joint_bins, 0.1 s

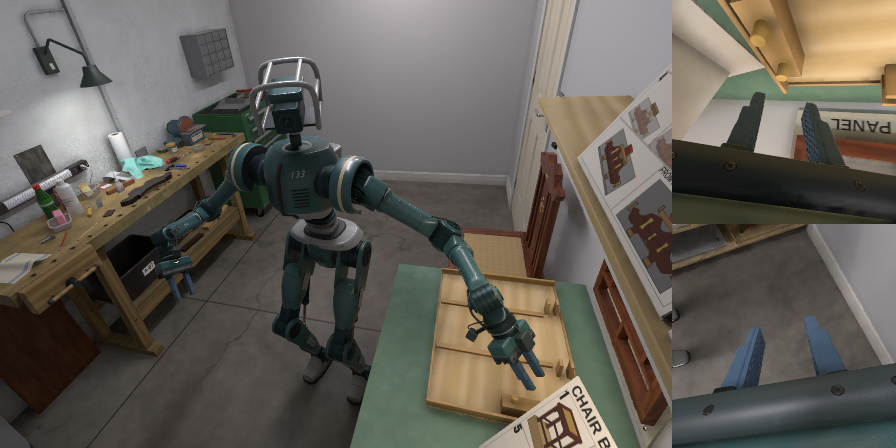R joints 9 48 -9 111 -104 72 -69, 451 -246 897, 34 56 -75, 93 -10 35, 41. L joints -20 60 38 77 -150 67 -132, 309 797 913, 21 63 -75, -96 29 -2, 38. Torso joints 411. Base. Camera 949 736 1713, -70 -47 -54, -50 86 -10

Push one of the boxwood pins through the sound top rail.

128 128 128 128 128 128 128 94 128 129 127 127 129 128 128 87 128 128 128 128
